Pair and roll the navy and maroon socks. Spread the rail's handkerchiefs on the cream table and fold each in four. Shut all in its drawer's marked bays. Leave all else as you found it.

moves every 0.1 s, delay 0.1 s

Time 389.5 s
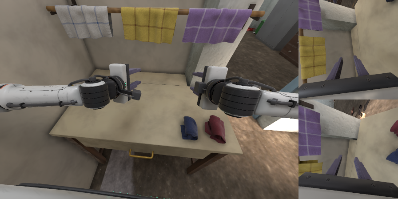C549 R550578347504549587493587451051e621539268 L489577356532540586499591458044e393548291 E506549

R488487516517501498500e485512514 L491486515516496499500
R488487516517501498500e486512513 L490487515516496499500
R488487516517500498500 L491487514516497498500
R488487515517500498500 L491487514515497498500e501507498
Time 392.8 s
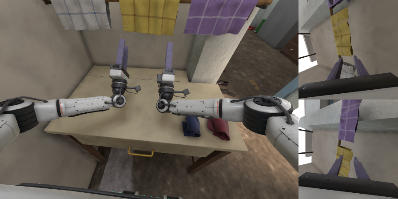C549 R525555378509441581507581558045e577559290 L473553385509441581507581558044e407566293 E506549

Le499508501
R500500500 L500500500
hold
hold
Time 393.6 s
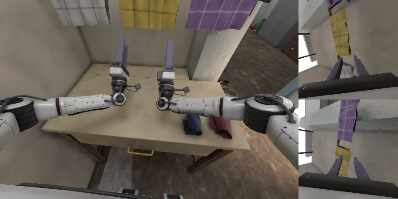C549 R525552380509441580507581559045e577560290 L473551386509441580507581559044e407566294 E506549

R502492516501500500500 L501490516502500499500
R501491518502500500500 L502489518502500500500
R501491520502500500500 L502489519502500500500
R502490520502500500500 L501488520
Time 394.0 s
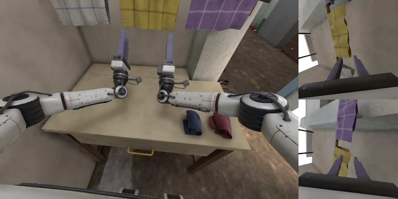C549 R526548388509439578507579561045e573559291 L474546393509438578507579561044e411564296 E506549

R502490520 L502488520501500500500
R501491519501500500500 L501489518502500500500
R502492518501500500500 L501490517
R501494515501500500500 L501492515501500500500
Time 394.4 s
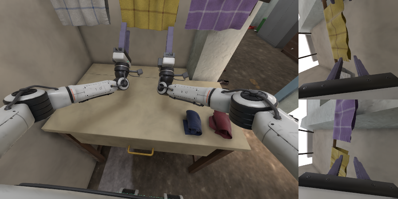C549 R526544396509436577507577563045e567558292 L475541402509436576507577564044e417562300 E506549

R501495512 L501494511
R500498507 L501496506
hold
R500500500
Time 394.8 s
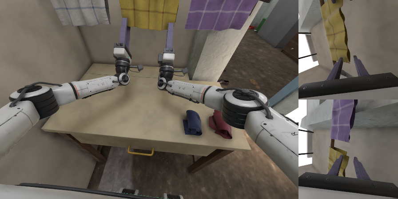C549 R527542400509436576507577564045e562557293 L475539406509435576507576564044e421561301 E506549

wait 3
L500501500
hold
L500501500
hold
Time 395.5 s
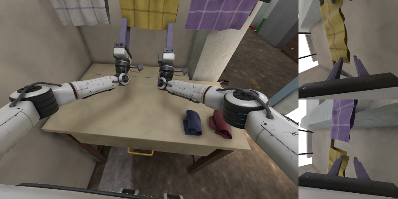C549 R527542400509436576507577564045e562557293 L475539406509436576507577564044e421561301 E506549

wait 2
R500500500500500500460 L500500500500500500460
R500500500500500500460 L500500500500500500460
R500500500500500500460 L500500500500500500460
hold
R500500500500500500463 L500500500500500500477
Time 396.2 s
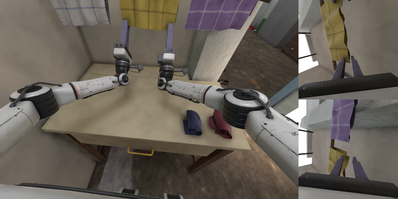C549 R527542400509436576507577564026e562557293 L475539406509436576507577564012e421561301 E506549

hold
hold
hold
hold
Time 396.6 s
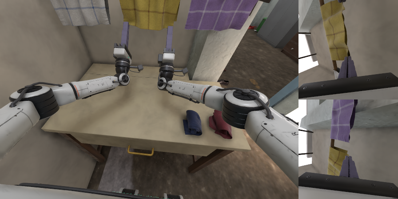C549 R527542400509436576507577564002e562557293 L475539406509436576507577564001e421561301 E506549

hold
hold
hold
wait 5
R500496496498500500500 L499497497498500500500e492494500
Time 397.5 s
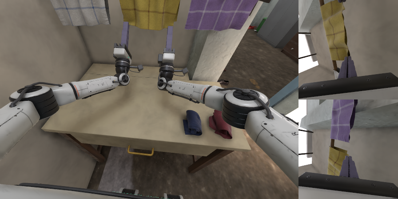C549 R527542400509436576507577564002e562557293 L475539406509436576507577564001e421561301 E506549

R500492492495500500500e524486503 L499495493495500500500
R500489490493500501500 L499492490493500501500
R499489488492500501500 L498492489492500501500
R499488487491500501500 L497491488491500501500
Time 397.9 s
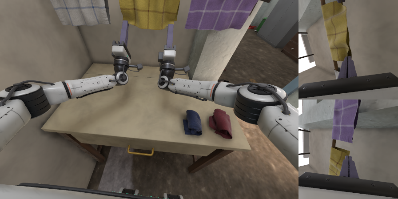C549 R527539398509442581506581558002e570552293 L475537403509441580507581558001e415558300 E506549

R499488486491500500500 L498491486490500501500
R498487484490500501500 L498490484490500501500
R498487483489500501500 L498490484489500501500
R498487482488500501500 L498489483488500501500
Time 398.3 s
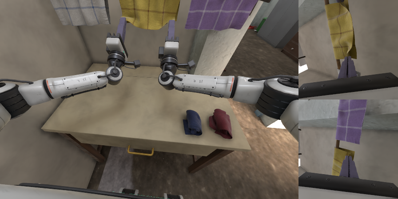C549 R526534391510454588505589545002e581546292 L474533397510454588505589546001e404555297 E506549

R498487481488500501500 L498489481487500501500
R498486479487500502500e513481497 L497488479486500502500
R498485478486500502500e509479498 L497486479486500502500
R497485477485500502500e507479499 L497485478485500501500
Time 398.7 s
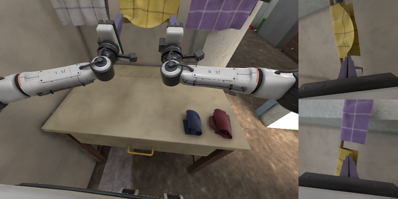C549 R525529383510472596503596527002e588540291 L473528389511473596503596527001e396548294 E506549

R497487477485500502500 L498487476484500501500
R497489476484501502500 L498490475484500502500
R497493474484501501500 L497493474484500502500
R497499471483500501500e498491500 L497499473483500501500e496476497
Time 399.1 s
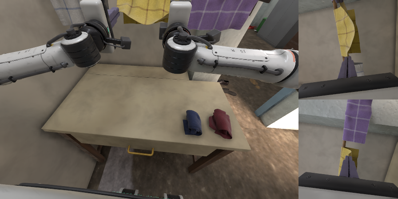C549 R524523372511495599501600504002e590531290 L471522378512495599501600505001e392537292 E506549

R498504470483500502500e499485499 L499504470482500502500
R499508468482500502500e496486500 L500507467482500502500
R501508466482501502500e494491501 L500510466481500502500
R503510472482501502500e497491500 L502511472481499502500
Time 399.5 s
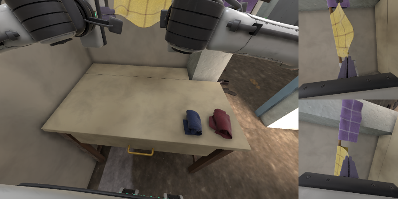C549 R523523358510521597498598479002e589525290 L470523364512521597498598479001e390528290 E506549

R505512481483501502500e500488498 L505512481483499502500
R507514490485500502500e504489496 L507514490485500501500
R507516496487500502500e508488494 L508517495487500501500
R507519500488500501500e509490494 L508519499488500501500
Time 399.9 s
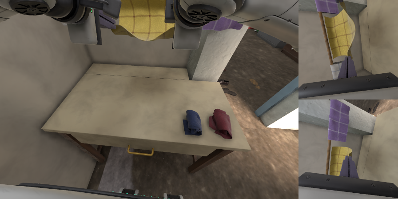C549 R525528349510545589496589455002e590521289 L472528355510545589495589455001e394522292 E506549

R508522501489500501500e507501497 L508522501489500501500
R507524502491500501500e506508499 L507524503490500501500
R507524504491500501500 L507524504492500501500
R507522506492500501500 L507522505493500501500
